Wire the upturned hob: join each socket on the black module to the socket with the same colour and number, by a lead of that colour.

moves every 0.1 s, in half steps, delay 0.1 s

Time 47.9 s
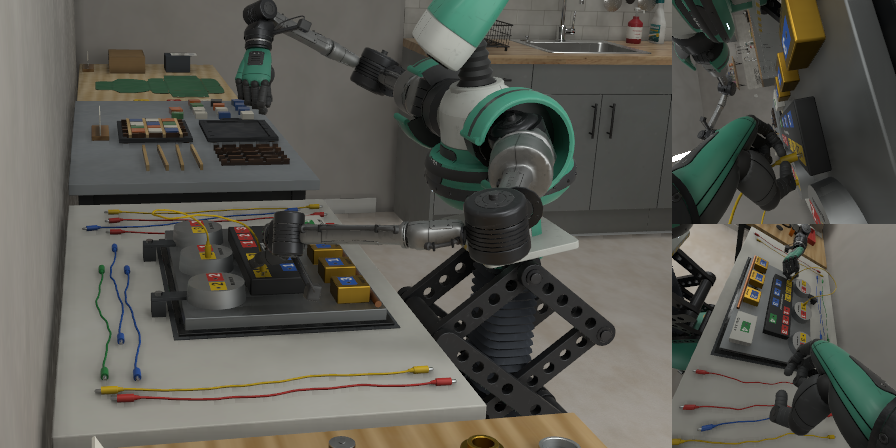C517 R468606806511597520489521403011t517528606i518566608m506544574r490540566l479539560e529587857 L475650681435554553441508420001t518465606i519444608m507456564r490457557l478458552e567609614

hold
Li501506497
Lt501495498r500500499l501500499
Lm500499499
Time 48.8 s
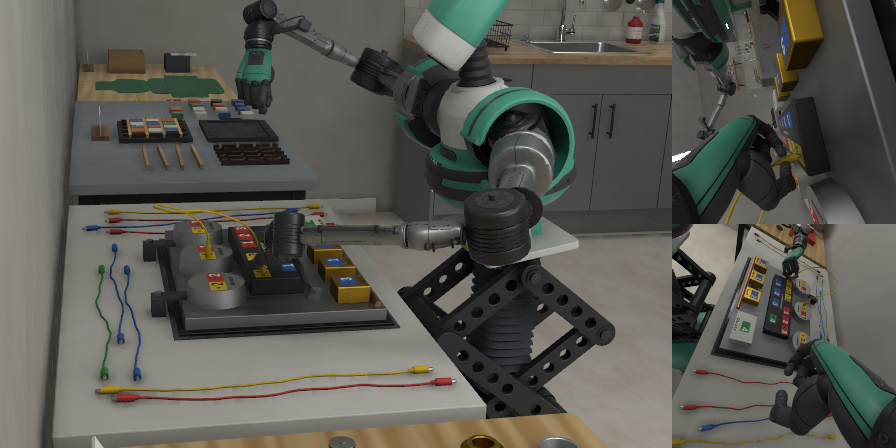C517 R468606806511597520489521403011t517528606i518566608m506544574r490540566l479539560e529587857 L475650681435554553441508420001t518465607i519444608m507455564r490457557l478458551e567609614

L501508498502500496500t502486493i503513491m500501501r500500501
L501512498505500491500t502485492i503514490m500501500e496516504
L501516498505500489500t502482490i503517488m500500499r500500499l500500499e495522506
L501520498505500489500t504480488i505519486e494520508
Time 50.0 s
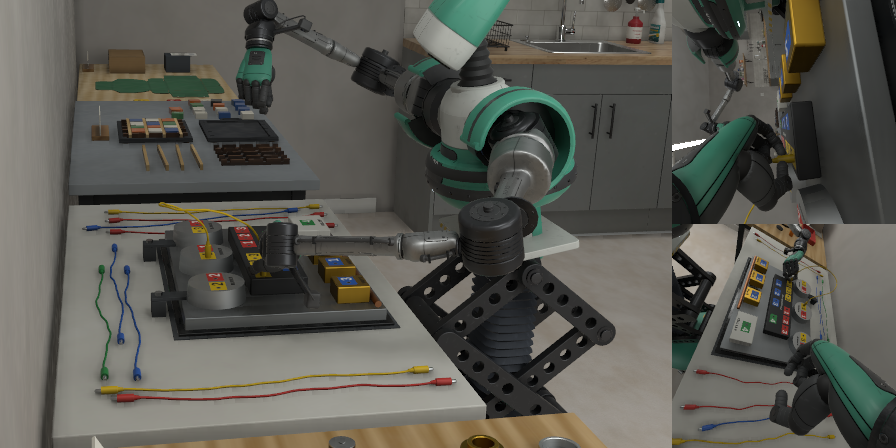C517 R468606806511597520489521403011t517528606i518566608m506544574r490540566l479539560e529587857 L475653681441558556442517420000t514463605i518443609m507455563r490457556l478458551e566613616

hold
L500522500
hold
L502510501e503516504
L502498501500500500500t506480488i505521485
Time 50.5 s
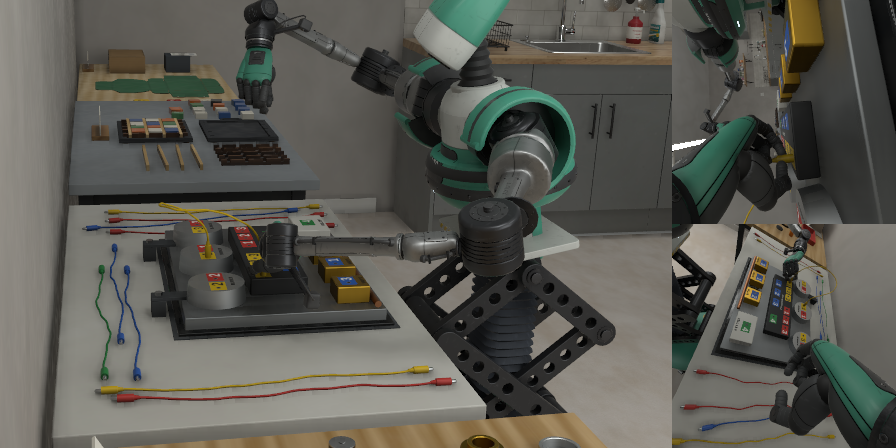C517 R468606806511597520489521403011t517528606i518566608m506544574r490540566l479539560e529587857 L475653680441558556442517420000t514463605i518442609m507455563r490457556l478458551e566614617

L502496501t502493496i502508496
L502496501t500500499i500499500
Lt499501499
Lt499502499i499497500
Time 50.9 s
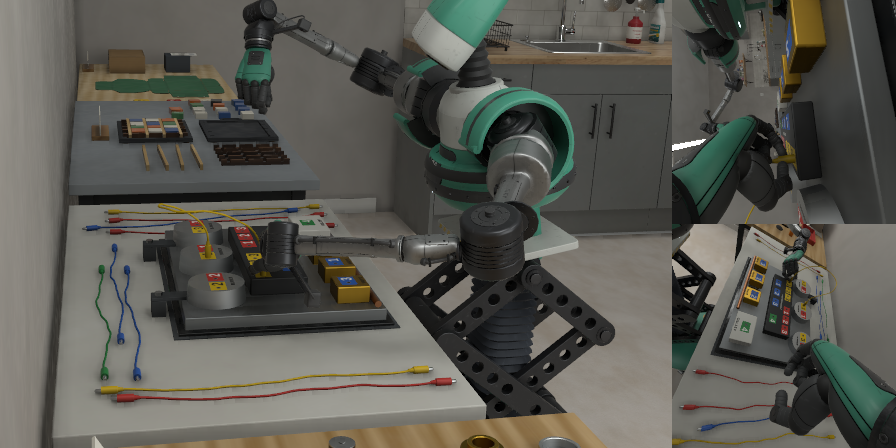C517 R468606806511597520489521403011t517528606i518566608m506544574r490540566l479539560e529588857 L475653680441558556442517420001t514464605i519442609m507455563r490457556l478458551e566615616

Lt499503500i499497500
Lt500506501i499493499m500500502r500501501l500501501
Lt502506501m500501506r500503503
Lt503504501r500502506l501502505
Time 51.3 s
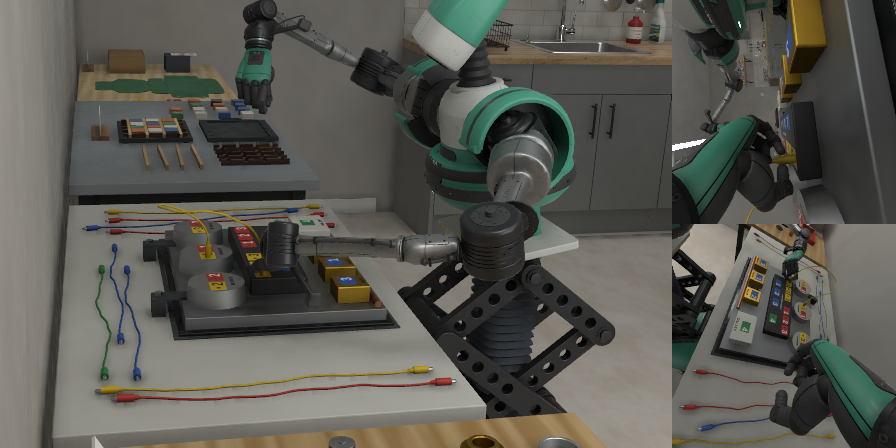C517 R468606806511597520489521403011t517528606i518566608m506544574r490540566l479539560e529588857 L475653681441558556442517420009t514470606i517436608m507456565r490459557l478459552e566615616

Lm500500506r500501504l501501504
L500498500t502501501m500500506r500500503l501502504
L507492495r500500502l500500504
L514484489r500500502
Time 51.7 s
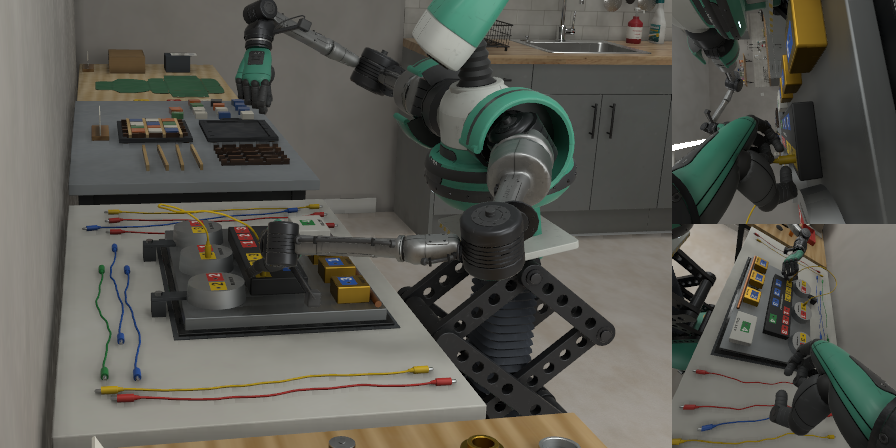C517 R468606806511597520489521403011t517528606i518566608m506544574r490540566l479539560e529588857 L476652680441558556442517420012t517472606i517434608m507456573r490460562l479461557e567615616

L528470480m500500502r500500502
L535454475497498496500r500500502l501500501
L536440473490492488500r500500502l501500501
L533430479480488477500r500500502
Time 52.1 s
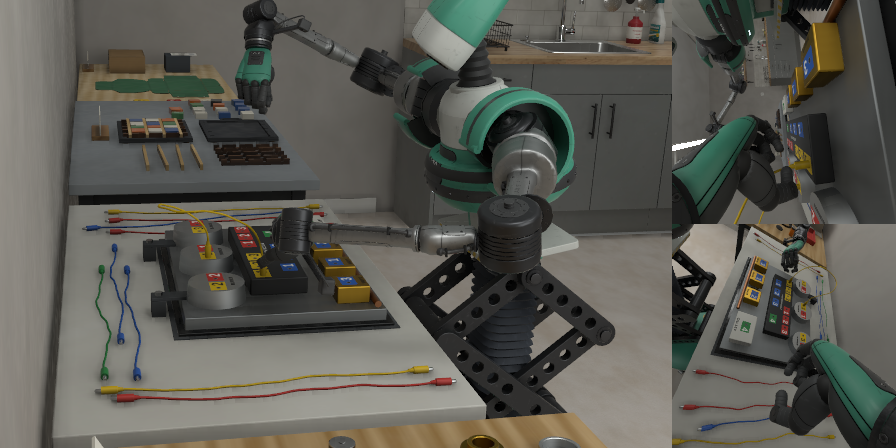C517 R468606806511597520489521403011t517528606i518566608m506544574r490540566l479539560e529588857 L482643675441562552445517418012t517472607i517434608m507456574r490460564l479461559e574609613

L536428487473482461500
L541434494469476451500
L555450497467472445500
L572464494470470440500
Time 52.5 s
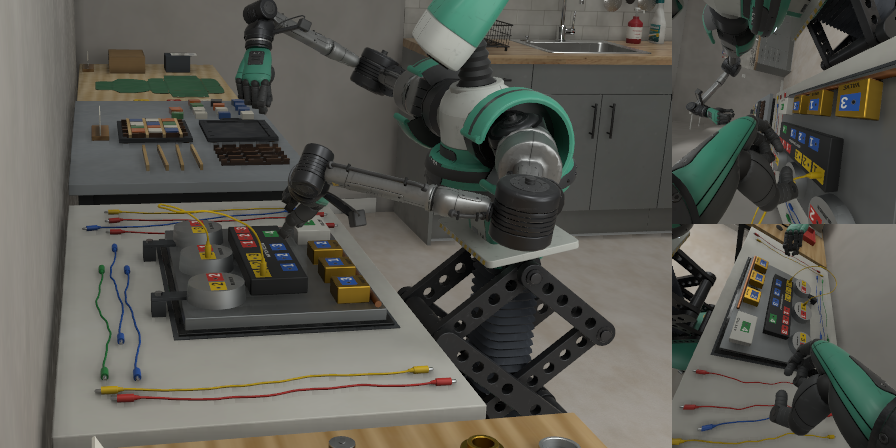C517 R468606806511597520489521403011t517528606i518566608m506544574r490540566l479539560e529587857 L492630672459587528464513408012t517472607i517434608m507456574r490460566l479461560e577600611

L584476493474468435500
L589486492478466433500
L590494490482464430500e517482497
L592500491488464427500e524486497
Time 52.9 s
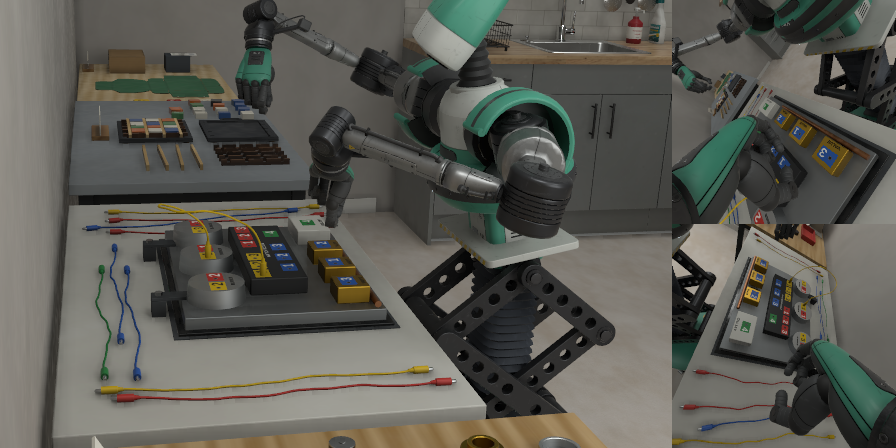C517 R468606806511597520489521403011t517528606i518566608m506544574r490540566l479539560e529588857 L512627670501600507493507400012t517472607i517434608m507456574r490460566l479461560e581596610

L590504490494464428500
L590508490497464431500
L583514491500472446500
L573518492502482465500
